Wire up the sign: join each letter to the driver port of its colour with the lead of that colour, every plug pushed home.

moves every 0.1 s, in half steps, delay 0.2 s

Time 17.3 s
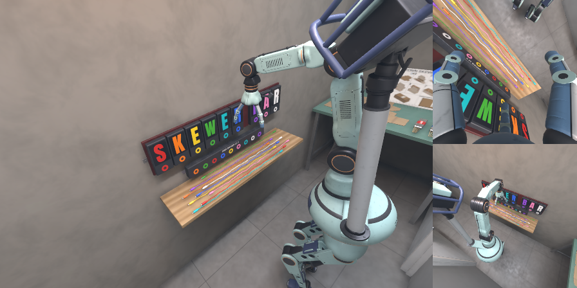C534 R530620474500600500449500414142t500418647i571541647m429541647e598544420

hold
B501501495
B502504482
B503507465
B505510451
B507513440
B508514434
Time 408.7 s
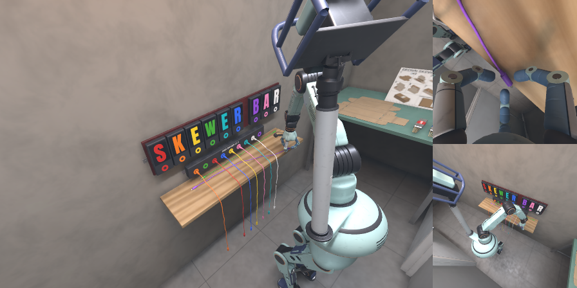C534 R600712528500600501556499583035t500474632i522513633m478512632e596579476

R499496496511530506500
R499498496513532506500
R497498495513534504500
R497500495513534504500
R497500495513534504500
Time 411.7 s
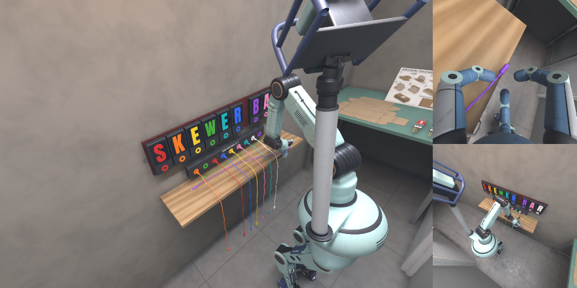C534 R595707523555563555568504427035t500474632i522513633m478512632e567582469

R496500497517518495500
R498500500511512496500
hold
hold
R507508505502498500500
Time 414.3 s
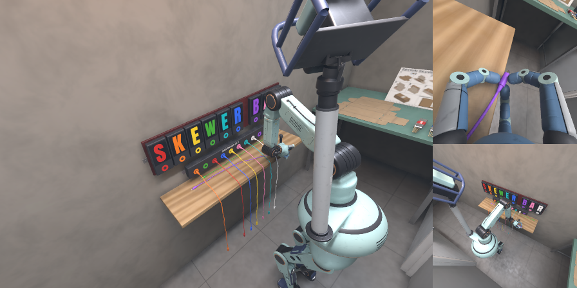C534 R601714527566548558559515421014t500483633i512507634m488507633e564598478

R500500502t500501499i496498497m502499498
Rt500504498i494497497m503498497
Ri495497498m501499497
Rm502498498
Ri495496497
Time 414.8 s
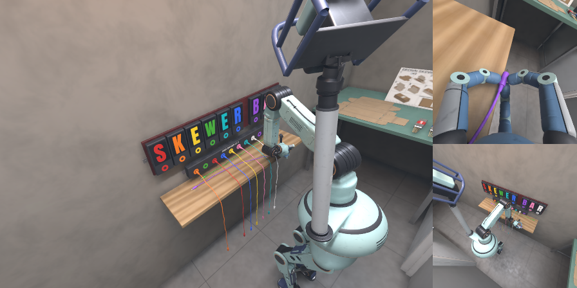C534 R601714528566548558559515421010t500484633i511507633m491506633e564598478

Rt500504497i494496496m503497497
Rm504496497
Ri493495496
R500500500
R500496500
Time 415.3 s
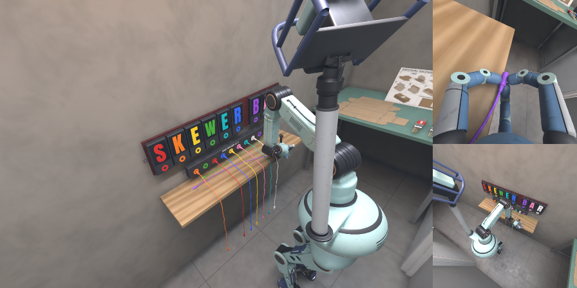C534 R601714528566548558559515421009t500484632i511506633m492505632e564598478

R498492500
R500486500
R502484498t500503499i497498498m501497498
R502490498i498499498
R500496500
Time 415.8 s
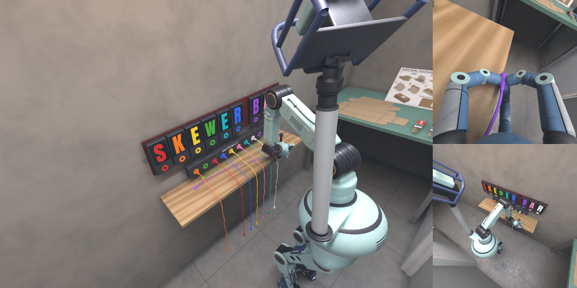C534 R601712527566548558559515421007t500485632i509505632m492505632e564596477

Ri498498498
hold
R500498500t500505497i496497497m504496497
R500490502t500509494i490494492m510492492
R501478506t500514490i484490485m516489485
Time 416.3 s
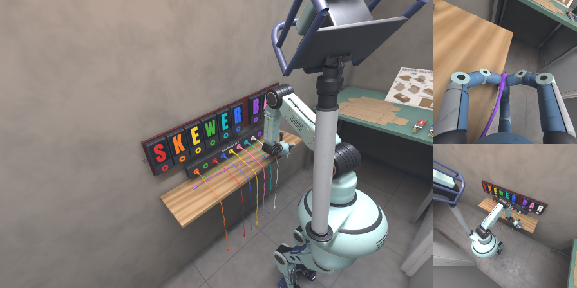C534 R602711527566548558559515421008t500484633i509505632m491505632e565595476

R503454517496496497500t500515489i483489483m517488483
R503432529491494494500m517488484
R504416539489492494500
R504406547489488494500
R504404549491486492500
